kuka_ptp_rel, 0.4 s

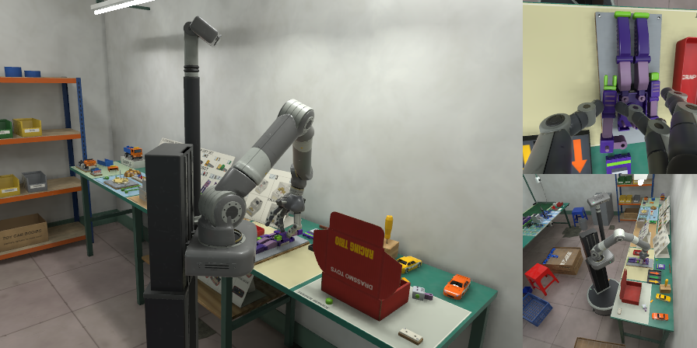R joints -34 43 33 102 -32 57 -71, 284 471 899, -20 -2 -98, -62 78 11, 18, tips 0 -23 175, 30 94 176, 0 19 177, -30 95 177. Torso joints 776. Base. Camera 200 -1150 1558, -2 97 -24, 100 3 3

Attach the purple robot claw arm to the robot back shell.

PTP_REL {A1 -0.97, A2 1.78, A3 -0.01, A4 -0.31, A5 -1.49, A6 -0.91, A7 -1.71}
GRIP(3.3)
